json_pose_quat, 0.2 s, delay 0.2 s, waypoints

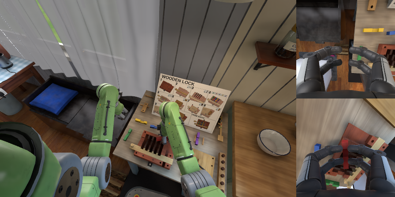R 442 -2 888, -10 -4 -99, -93 -36 11, 10, tips 18 -13 130, 18 12 130, -18 13 130, -18 -13 130. L 487 298 959, 16 4 -99, -11 -99 -6, 15, tips 18 15 131, 18 -16 130, -18 -16 131, -18 16 131. Base. Camera 107 19 1660, 61 15 -78, 24 -97 0
{"right": {"position": [0.442, -0.002, 0.888], "rotation": [0.048, 0.823, -0.565, -0.030], "gripper": 0.010, "thumb": [0.018, -0.013, 0.130], "index": [0.018, 0.012, 0.130], "middle": [-0.018, 0.013, 0.130], "ring": [-0.018, -0.013, 0.130]}, "left": {"position": [0.487, 0.298, 0.959], "rotation": [0.027, -0.995, 0.059, -0.080], "gripper": 0.015, "thumb": [0.018, 0.015, 0.131], "index": [0.018, -0.016, 0.130], "middle": [-0.018, -0.016, 0.131], "ring": [-0.018, 0.016, 0.131]}, "base": [0.000, 0.000, 0.000]}

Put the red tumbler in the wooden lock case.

{"right": {"position": [0.432, 0.025, 0.887], "rotation": [0.059, 0.905, -0.421, -0.028], "gripper": 0.000, "thumb": [0.018, -0.009, 0.127], "index": [0.018, 0.004, 0.126], "middle": [-0.018, 0.004, 0.125], "ring": [-0.018, -0.003, 0.125]}}
